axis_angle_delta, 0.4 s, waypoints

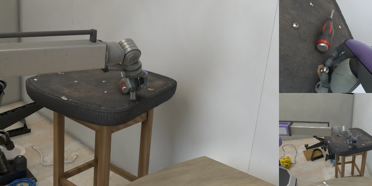R 560 732 203, 18 4 -98, -21 98 0, 2, tips 17 33 104, 18 63 104, 7 36 86, -8 32 78, -18 32 70. Camera 964 -712 783, -24 90 -35, 96 28 7

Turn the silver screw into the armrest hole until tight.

position: 0.0 0.0 -0.1; rotation: -0.06 0.34 -0.94 1.9; gripper: 0.0; thumb: 0.0 0.2 -0.1; index: 0.0 -0.5 -0.1; middle: 0.0 0.0 0.0; ring: -0.1 0.0 -0.1; little: 0.0 0.0 0.0
